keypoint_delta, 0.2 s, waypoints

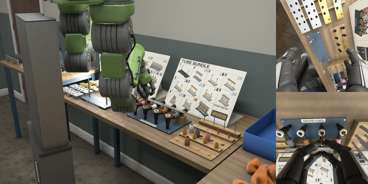R 47 534 1361, 25 94 24, -71 0 71, 2, tips 18 -7 147, 18 12 147, -18 5 147, -18 -8 147. L -257 460 1661, 0 100 0, 92 0 40, 126, tips 18 74 147, 18 -74 147, -18 -74 147, -18 74 147. Base. Camera 1529, 0 35 93, 100 0 0

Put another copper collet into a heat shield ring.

R500502498497500505504500499t500504499i500494498m500496498r500504499 L500500500 B500500500
